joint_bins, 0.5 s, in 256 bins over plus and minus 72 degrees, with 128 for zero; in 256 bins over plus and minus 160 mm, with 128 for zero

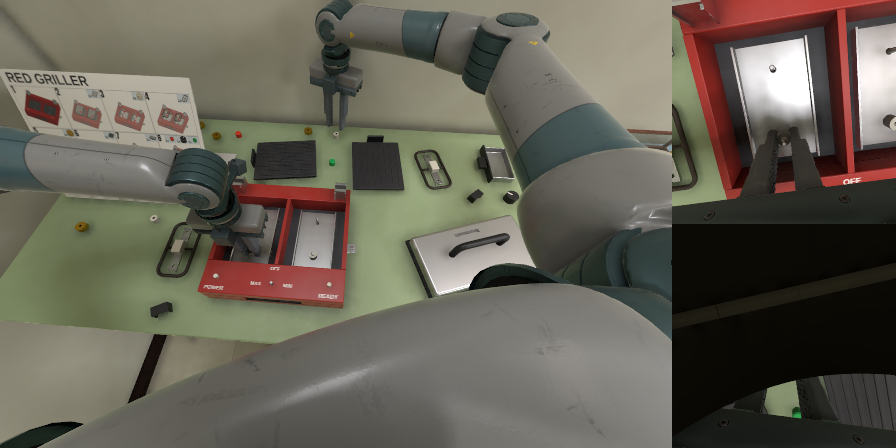R joints 83 30 -91 72 -94 84 -94, 730 -227 52, 0 0 -100, -69 -72 0, 30. L joints 89 28 -109 132 76 -76 83, 409 89 32, 0 0 -100, -39 -92 0, 17. Torso joints 741. Base. Camera 119 -21 588, 46 -16 -87, -32 -95 0

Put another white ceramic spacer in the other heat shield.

125 128 127 128 126 125 128 61 128 128 128 128 128 128 128 54 128 128 128 128
